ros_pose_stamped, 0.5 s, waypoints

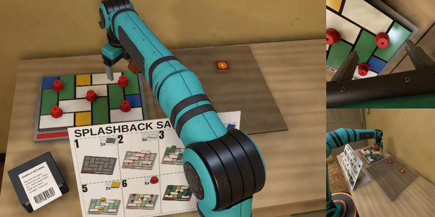R 837 88 104, 0 0 -100, 56 -83 0, 90. Base. Camera 111 231 884, 54 -24 -81, -32 -95 6
pose: {position: {x: 0.8365, y: 0.0875, z: 0.1035}, orientation: {x: -0.956, y: -0.295, z: -0.001, w: 0.000}}
gripper: {position: 0.0902}
base: {forward: 0.0000, left: 0.0000, turn_left: 0.000}

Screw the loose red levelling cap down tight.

pose: {position: {x: 0.8656, y: 0.2001, z: 0.1992}, orientation: {x: -0.956, y: -0.295, z: -0.002, w: 0.001}}
gripper: {position: 0.1097}
base: {forward: 0.0001, left: -0.0004, turn_left: 0.000}
